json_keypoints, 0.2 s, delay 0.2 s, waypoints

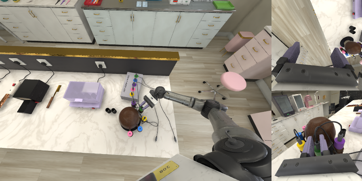R 355 -147 192, -22 97 -5, 98 22 0, 20. L 300 470 480, 0 0 -100, 42 -91 0, 94. Base. Head -26 64. Camera 216 -27 821, 40 -19 -90, -44 -90 0
{"right": {"points": [381.2, -264.3, 198.8, 335.5, -151.8, 192.4, 374.2, -143.1, 192.3]}, "left": {"points": [299.3, 470.2, 599.9, 323.8, 418.5, 480.0, 275.5, 521.8, 479.8]}, "base": [0.0, 0.0, 0.000], "head": [-0.452, 1.116]}

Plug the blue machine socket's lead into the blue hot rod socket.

{"right": {"points": [385.3, -302.1, 206.0, 339.9, -189.4, 199.5, 378.6, -180.8, 199.7]}, "left": {"points": [300.5, 471.0, 600.7, 324.3, 418.7, 480.9, 276.8, 522.4, 480.5]}, "base": [0.3, 0.3, 0.001]}
